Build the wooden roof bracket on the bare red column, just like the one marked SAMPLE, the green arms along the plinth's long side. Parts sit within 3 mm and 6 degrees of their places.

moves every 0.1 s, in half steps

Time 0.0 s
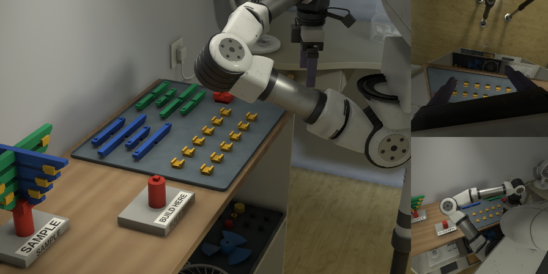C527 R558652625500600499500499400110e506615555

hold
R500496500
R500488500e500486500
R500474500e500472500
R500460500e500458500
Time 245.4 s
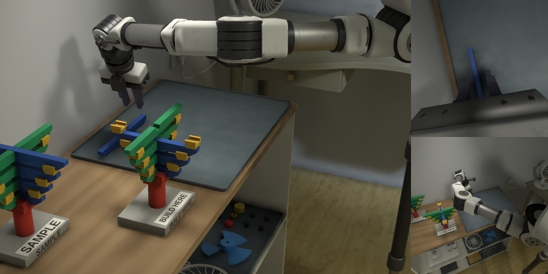C527 R454681645516593533592499460028e515608569

R486562547
R491554530
R496538514
R497524505
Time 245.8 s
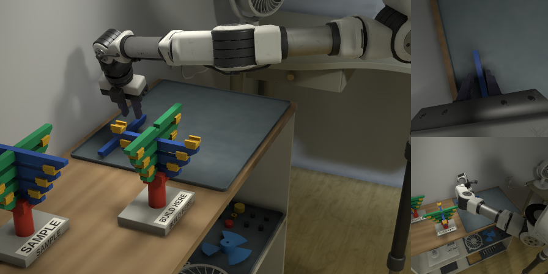C527 R452690650515593534592500460028e513615577

R500512500
hold
hold
hold
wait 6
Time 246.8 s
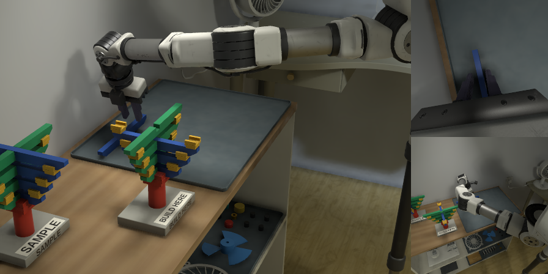C527 R452692650515593534592500460028e513616577

R500510500
R499520498
R499528498
R497528499
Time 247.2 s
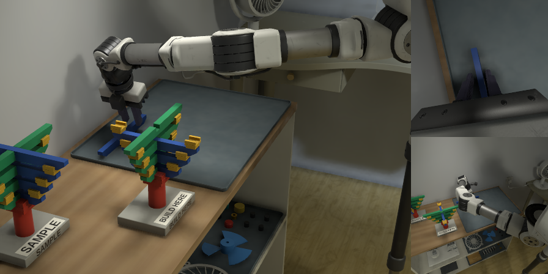C527 R452695650515593534592500460028e513618577

R500524500
R500516500
R500508500
hold
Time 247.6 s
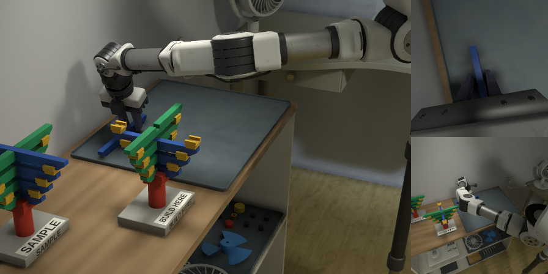C527 R452698650515593534592500460028e513620578

hold
R501500502500500500472
hold
hold
hold
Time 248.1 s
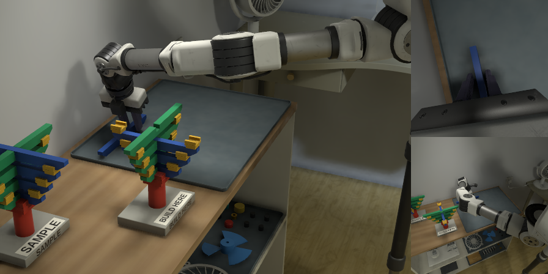C527 R452698650515593534592500460024e513620578

hold
hold
R500498500
R500488500
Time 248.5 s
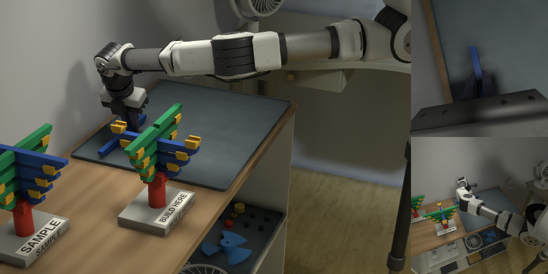C527 R452698650515593534592500460013e513620578

R499472498500498500500
R499446496500490500500
R498422494500482500500
R500406487500472500500
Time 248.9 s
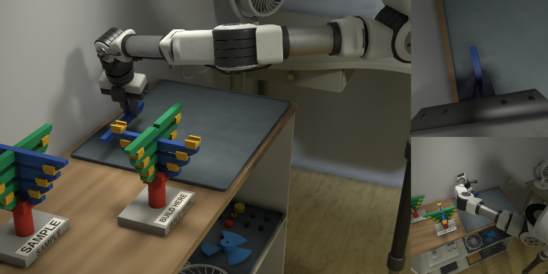C527 R452686649512593535595500468013e513614575

R499400479500464500500
R502400468500460500500e520424445
R503404459502458499500e528422440
R506410448502460499500e533424441
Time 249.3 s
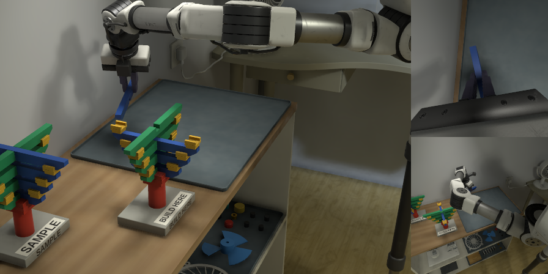C527 R452667642501593537600500496013e517599564

R504416437500460500500
R506424429499460498500
R508432422499460498500
R509442413499460498500e554456434
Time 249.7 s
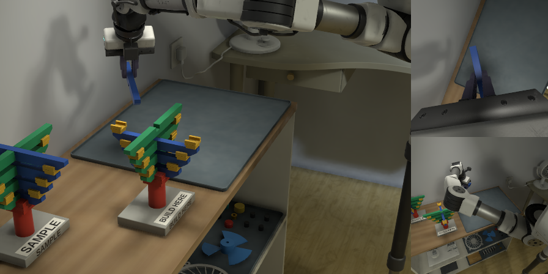C527 R454653628491593536597500524013e526586552

R509448408500460500500e554474429
R510456404500458500500e555496425
R511462401500458500500e557494430
R512472397500458500500e556502435
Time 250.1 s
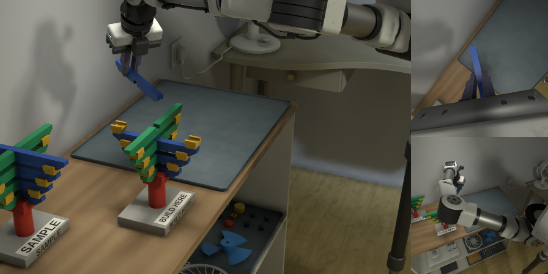C527 R456644609481593532586500551013e537583537

R511476395500460500500e558498441
R511484395499460498500e557510443
R511486395499460498500e557506449
R513496392499460498500
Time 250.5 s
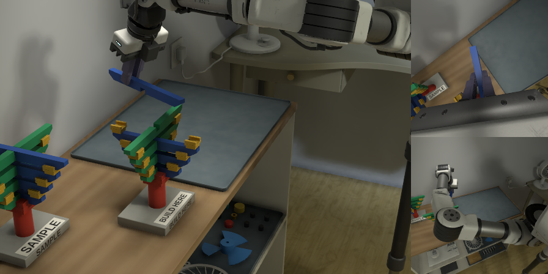C527 R458641588473593525569500572013e548584526

R513500392500460500500
R514508396500460500500e555500463
R514512403500462500500e549518463
R510518417500468500500e539520470
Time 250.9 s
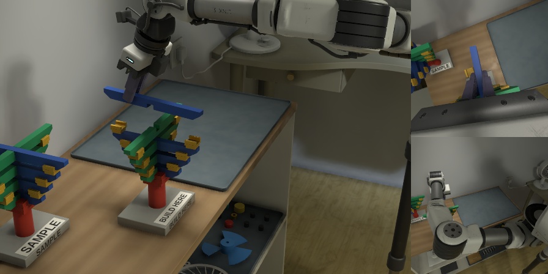C527 R461642570468593518550500587013e560584518

R508524436498478501500
R505524465498488501500
R501520485
R499510496500498500500
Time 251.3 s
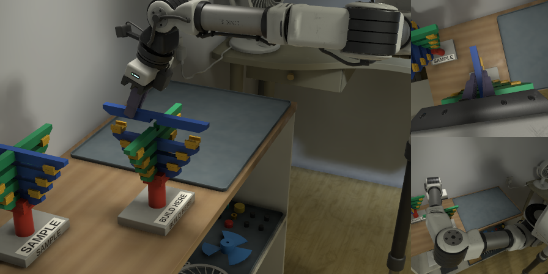C527 R462647561466593514540501592013e564586515

R499504498
hold
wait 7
R501502502
R501504502498500501500
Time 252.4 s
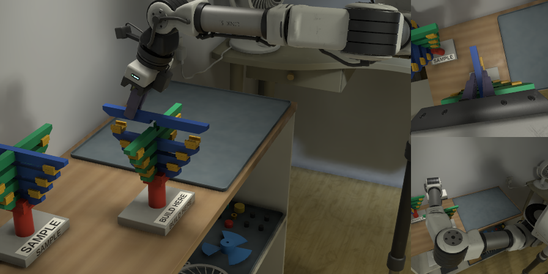C527 R462647561466593514540501592013e564586515

R500510500
R500514500
R500512500
R500508500
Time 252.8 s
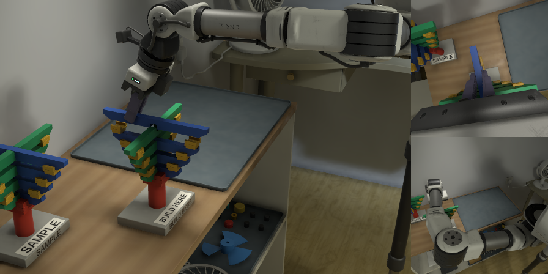C527 R462649561465593514540501592013e563587515

hold
hold
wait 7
R500502500
hold
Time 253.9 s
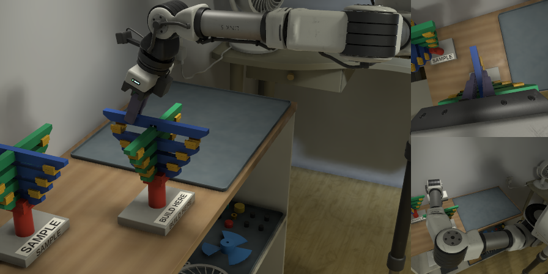C527 R462650561465593514540501592013e563587515

R500502500
R500504500
R500506500
R500508500
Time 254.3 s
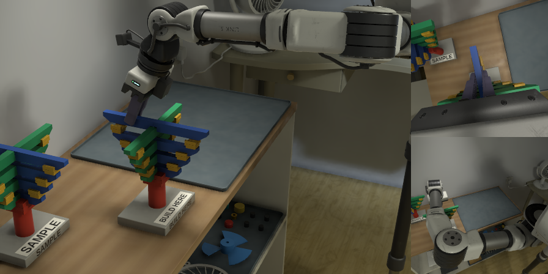C527 R462650561465593514540501592013e563587515

R500508500
R500508500
R500508500
hold
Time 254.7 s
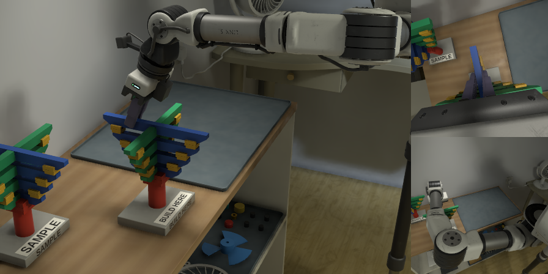C527 R462652561465593514540501592013e563588515

hold
R500500500
hold
hold
R500500500500500500515
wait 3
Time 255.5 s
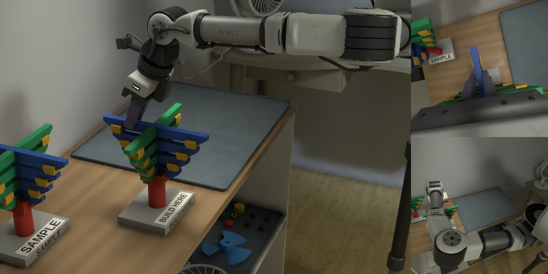C527 R462652561465593514540501592024e563588515

hold
hold
R500496500
R500486500
R503468501
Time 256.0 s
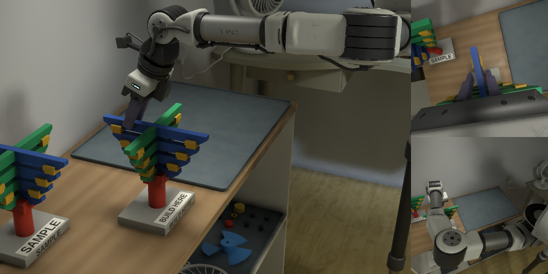C527 R462651561465593514540501592028e563588515

R507446502
R518434504500500500540
R534432506500500500540
R543444509500500500540e532492489
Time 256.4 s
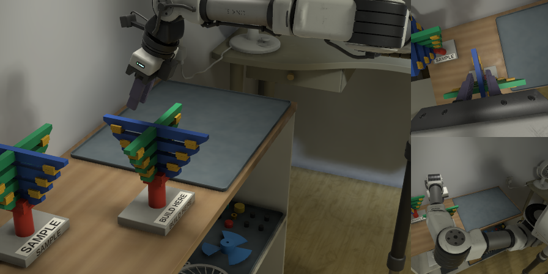C527 R465640562465593513540502592028e567582515

R542458507500500500540e530510484
R534476506500500500540
R523488505499500498538
R514498504
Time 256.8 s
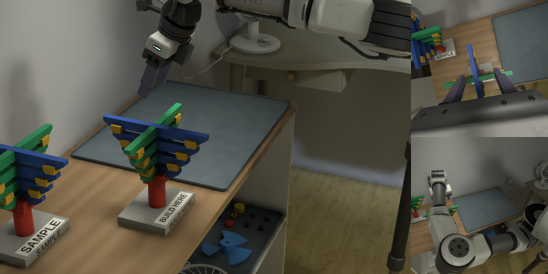C527 R472634563465593513540502592064e572583513

hold
hold
hold
hold
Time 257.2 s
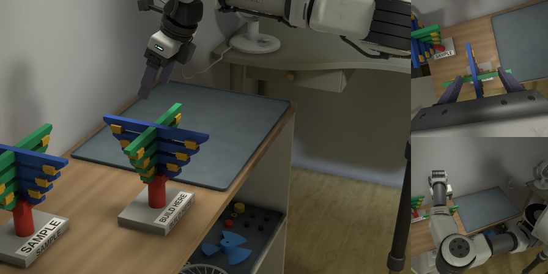C527 R473634563466593513540502592080e572582513

hold
hold
hold
hold
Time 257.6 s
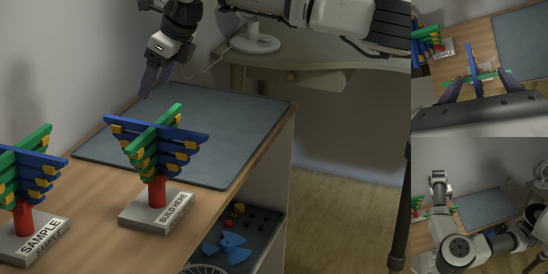C527 R473634563466593513540502592080e572582513

hold
hold
hold
hold
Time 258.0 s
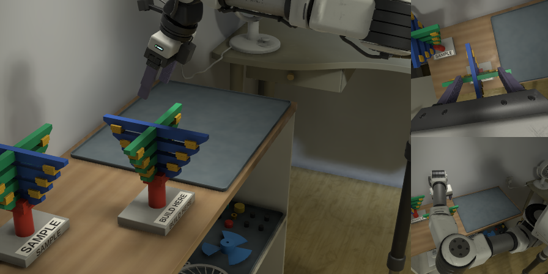C527 R473634563466593513540502592080e572582513

done
